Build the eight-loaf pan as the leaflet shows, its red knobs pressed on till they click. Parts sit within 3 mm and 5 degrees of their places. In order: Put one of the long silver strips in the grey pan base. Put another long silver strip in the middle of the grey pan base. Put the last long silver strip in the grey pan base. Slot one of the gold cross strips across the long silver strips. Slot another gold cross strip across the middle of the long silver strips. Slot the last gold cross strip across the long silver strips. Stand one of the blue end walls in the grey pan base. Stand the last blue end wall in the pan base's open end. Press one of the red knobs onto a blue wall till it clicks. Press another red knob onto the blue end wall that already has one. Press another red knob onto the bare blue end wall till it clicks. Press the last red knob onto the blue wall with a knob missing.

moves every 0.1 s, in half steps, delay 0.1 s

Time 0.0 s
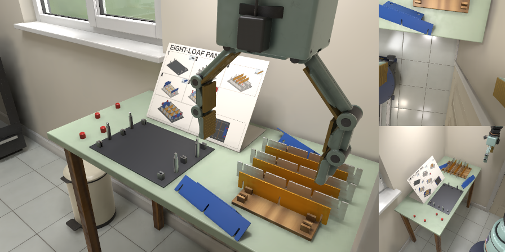C528 R524567352500600500578500438176e426417362

hold
B495500500
B485500500
B475500500
B473500500
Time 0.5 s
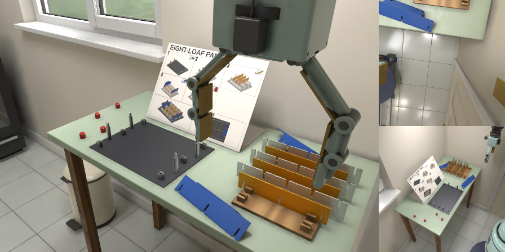C528 R520567347500600500578500438176e422417358

B483500500
hold
hold
hold
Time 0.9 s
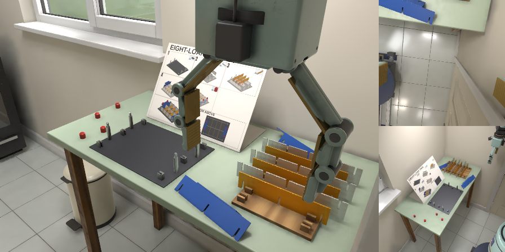C528 R517567344500600500578500438176e419417354

hold
hold
R510508517500512500460
R519516536500524500460
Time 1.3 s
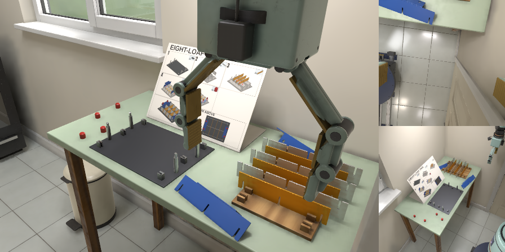C528 R518567345500600500576500435176e420417355

R527522546500532500460
R527522548500534500500
R529520549501534498460
R529520549501534498460
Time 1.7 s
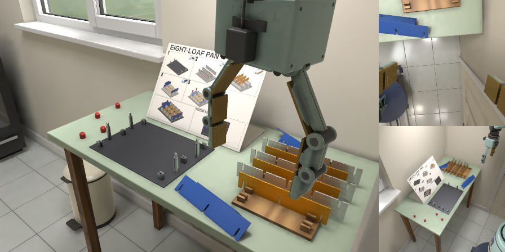C528 R524572356499600499556500417137e427422360

R528522551502534499460
R528522551502534499460
R529520549501534498460
R529522549501534498460
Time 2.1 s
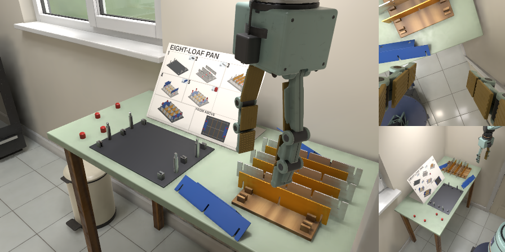C528 R530577367499600499532500405080e433426366

R528522551502534499460
R526522550502534499460
R529522549501532498473
R528522551501534498500
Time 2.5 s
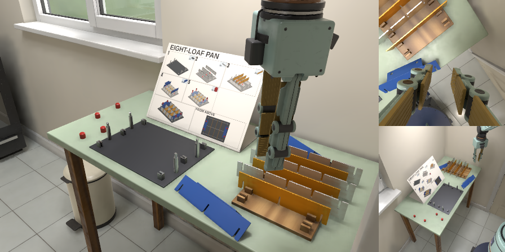C528 R537581378499600499506499400024e439432371

R529522549502534499500
R527520548503534497500
R529522549501534496500
R528520551501534498500
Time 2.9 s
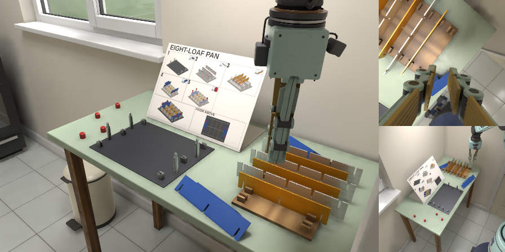C528 R543586389500600500479499402024e445438377

R528522551501534498500
R529522549502534499500
R528522551502534499500
R527522546501534498500
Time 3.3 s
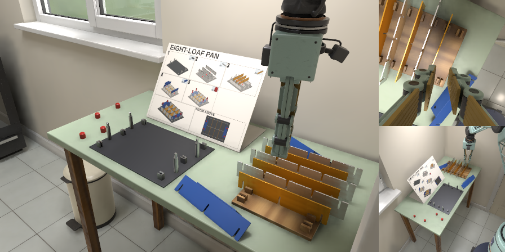C528 R549591400499600500454499411024e451445384

R524518543501528498500
R520514534501522498500
R510508517502512499500
R503502505503504497500
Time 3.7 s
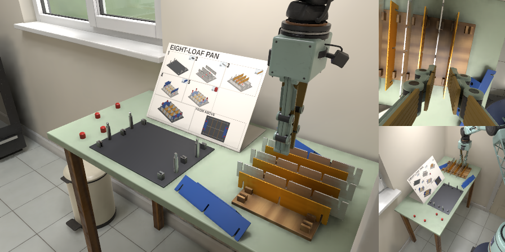C528 R553594407499600499440499420024e454450388

hold
hold
R514522502
R529548501
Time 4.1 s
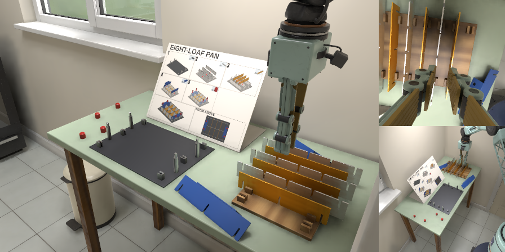C528 R554595407500600500439500420024e455450388

R529578501
R518592501
R510588501
R502576501
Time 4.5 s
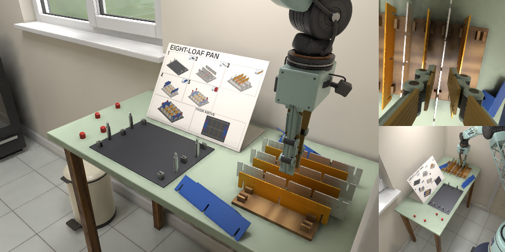C528 R559614407499600500439499420024e464462389

R498554499
R500536500
R500518500
hold
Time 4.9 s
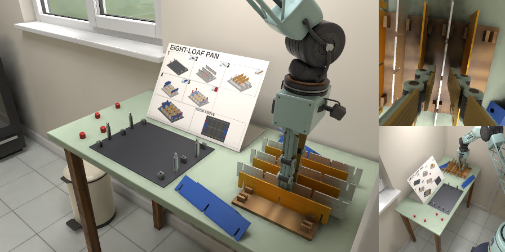C528 R559623407500600500439500420024e467467390

R500498500
R500500500500500500476
hold
hold
hold
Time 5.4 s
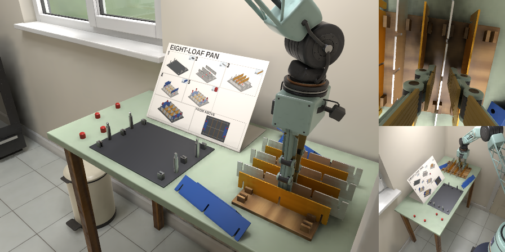C528 R559622407500600500439500420021e466466390

hold
hold
hold
hold
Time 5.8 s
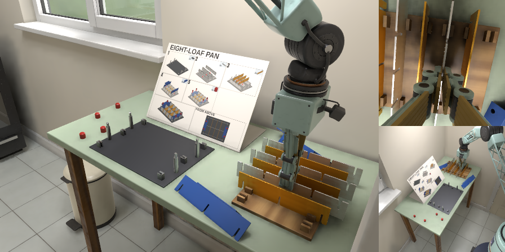C528 R559622407500600500439500420002e466466390

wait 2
R500482500
R500460500
R500432500
R498418499
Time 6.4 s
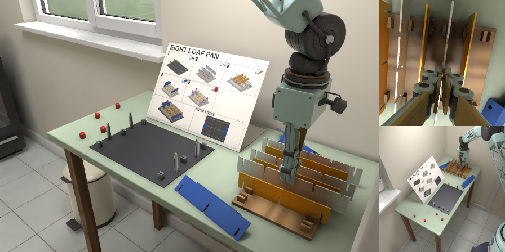C528 R559615408501600500439501420002e463462389

R484418504
R468436512
R444466523
R422488531
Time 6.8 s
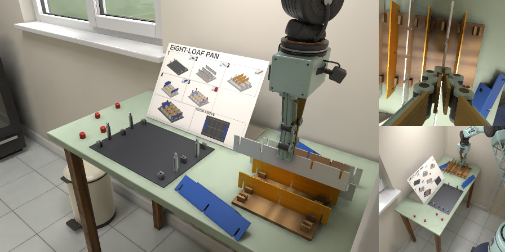C528 R552601410501600500439501421002e455451390

R408500536
R404500535
R404500537
R405502537
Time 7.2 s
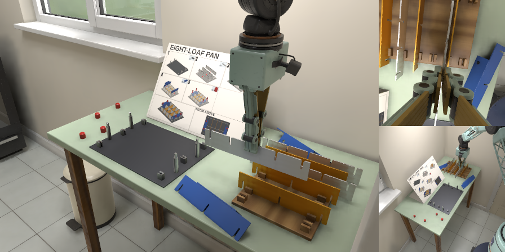C528 R531601418502600500439501421002e443439394

R406502535
R404502535
R404500537501502504500
R405502537
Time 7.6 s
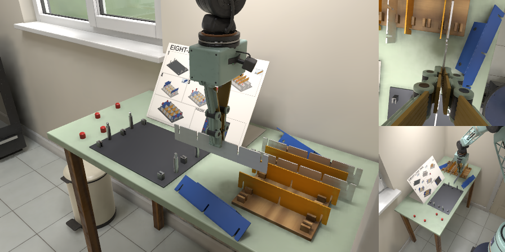C528 R510602426502600500439501421002e432431399

R406502535
R406502535
R404500535
R405502537
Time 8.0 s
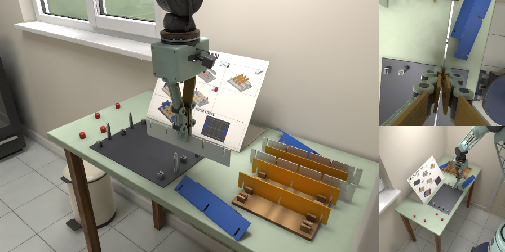C528 R489602434502600500439501421002e421424404

R405502537
R405502537
R404500535
R408504536
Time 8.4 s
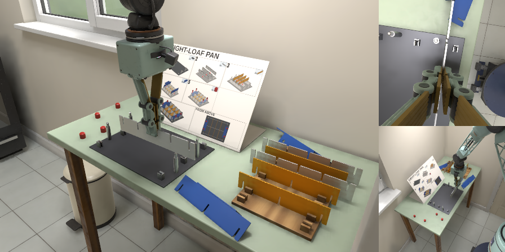C528 R468603442502600500439501421002e411419410

R417510532
R431516527
R456526517
R479532509
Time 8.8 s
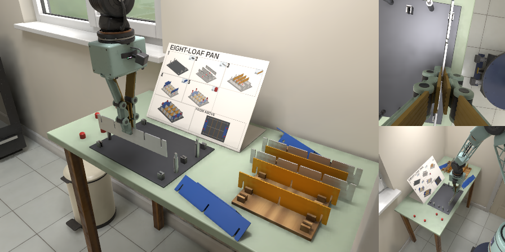C528 R452606447502600500439501421002e405418415

R497524503
hold
hold
hold
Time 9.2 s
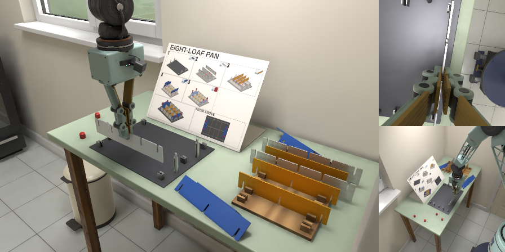C528 R452609448500600500439500421002e407420416

R494508507498502499500
R489514510499504498500
R492522508497502495500
R498524501497500495500
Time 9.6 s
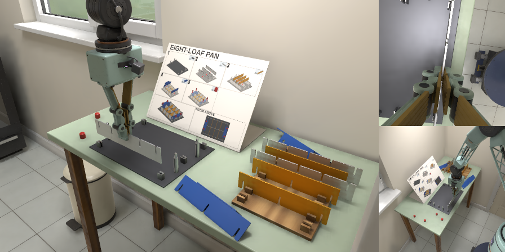C528 R451613449502600499437500422002e408421420

R500526500
R500526500498500499500
R500524500
R499522502
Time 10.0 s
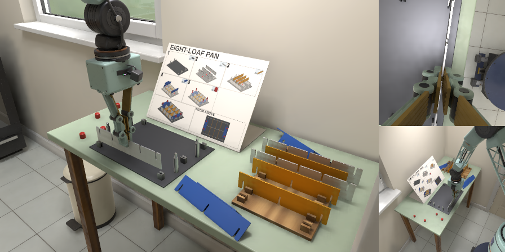C528 R451618449503600497437500422002e411425423

R498514501
R497508503
R498508501502500501500
R498512499503500503500
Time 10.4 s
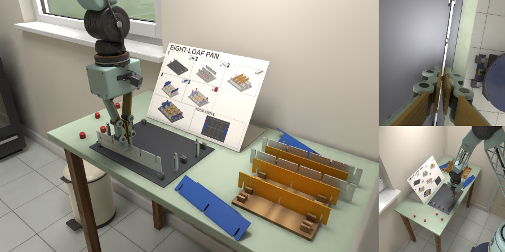C528 R450620449503600498437500422002e413426425

R500516500503500503500
R500514500502500501500
R500510500500500500500
R500506500
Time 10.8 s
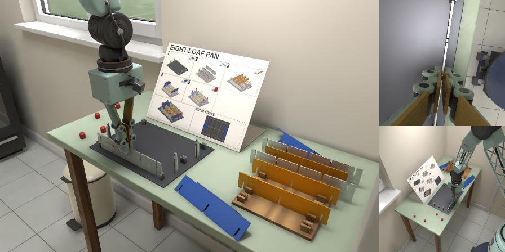C528 R451623449501600500438500422002e416429425

R500506500
hold
hold
R500500500
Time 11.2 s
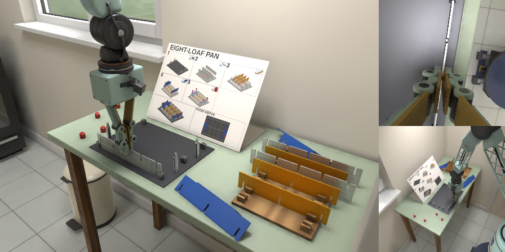C528 R451624449500600500437500422002e416429425

hold
hold
hold
hold
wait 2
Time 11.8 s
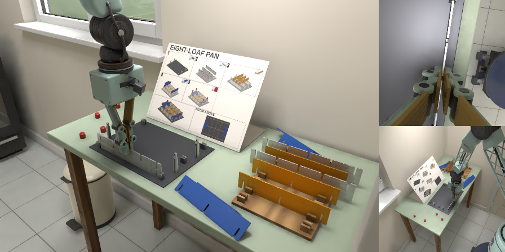C528 R451624449500600500437500422002e416429425

hold
R500500500500500500518
hold
hold
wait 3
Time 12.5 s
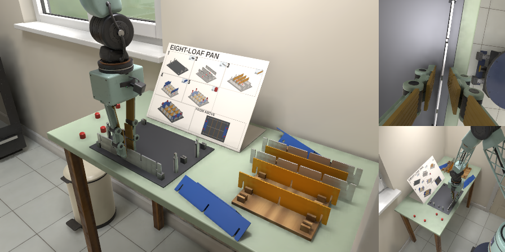C528 R451624449500600500437500422024e416429425

R500494500
R505474497
R512454495502500501500
R532444490
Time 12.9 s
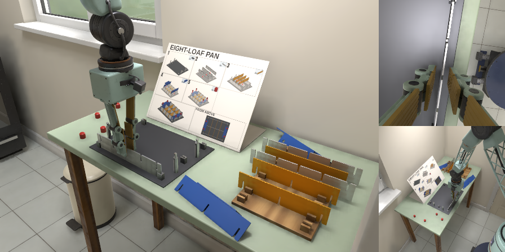C528 R451620449501600500438500422024e413425421

R557450488
R581470484
R594488481
R601498479
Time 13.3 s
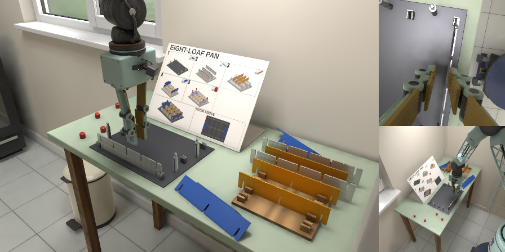C528 R465611446500600501438500422024e417424414

R599500478
R601502479499498498500
R601502479
R601502479
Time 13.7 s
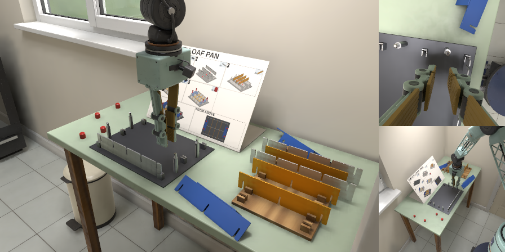C528 R487610441498600501438499421024e428431410

R599500478
R601500479
R601502479
R601502479
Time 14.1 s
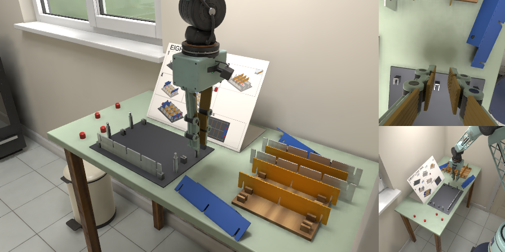C528 R509610436498600500438499421024e439439406

R599502478
R599502478
R600502481499498496500
R598502480
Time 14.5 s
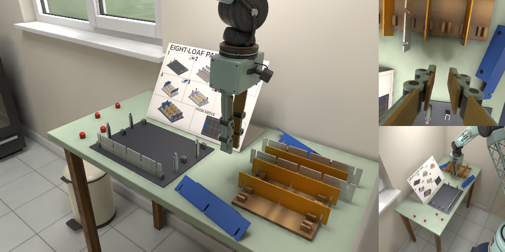C528 R531610432498600500438499421024e450449403

R598502480
R601502479
R601502479
R596502482
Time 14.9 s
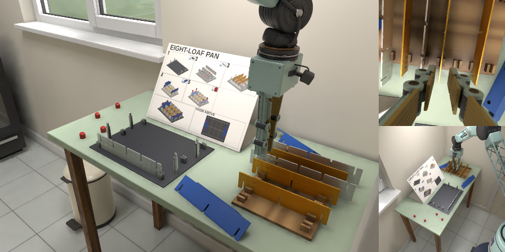C528 R553610427498600500439499421024e461462400

R587502484
R565502488
R544502491
R522502495
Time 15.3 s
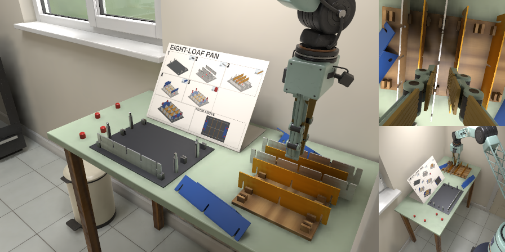C528 R569610423498600500439499421024e469473398

hold
hold
hold
R499518502501498498500
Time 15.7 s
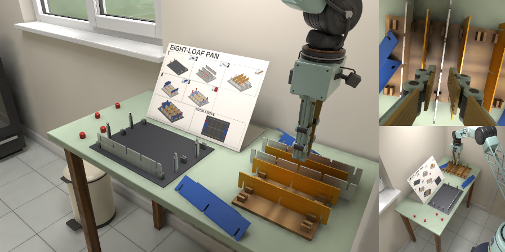C528 R571610423499600500439500421024e469473398

R501536502
R501548502
R499544502
R499534502501500498500
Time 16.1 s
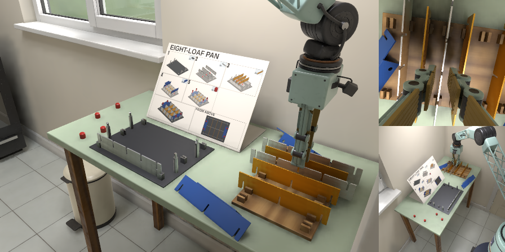C528 R571618424500600500440500420024e471477399

R498526499
R498514499
R500506500
hold
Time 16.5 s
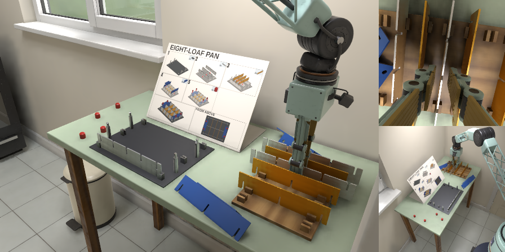C528 R571623424500600500440500420024e472478399

R500500500500500500476
hold
hold
hold
hold
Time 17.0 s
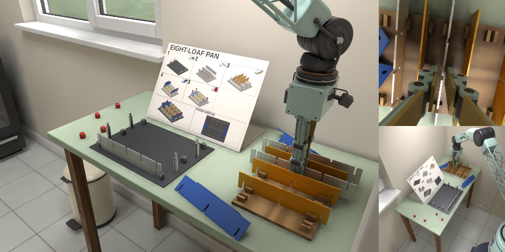C528 R571623424500600500440500420002e471478399

hold
hold
hold
R500482500
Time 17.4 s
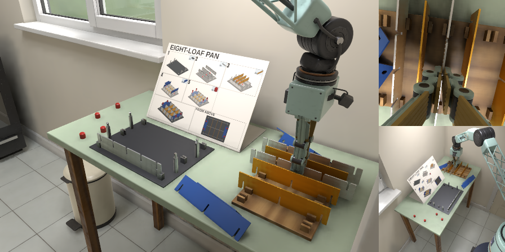C528 R571623424500600500440500420002e471478399

R500458500
R500430500
R498416501
R486420505
